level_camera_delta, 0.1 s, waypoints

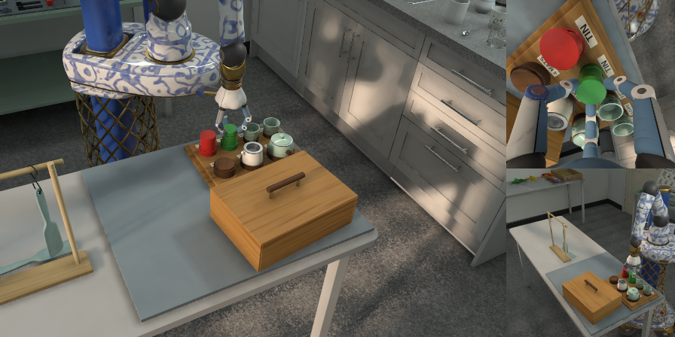R -19 876 1233, -1 100 0, 57 0 82, 43, tips 0 -28 146, 26 15 146, -25 15 146. Base. Camera 979, 4 64 77, 100 -6 0

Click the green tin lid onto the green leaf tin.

R500502500500500499484t500523490i472484484m527483485 B500501500
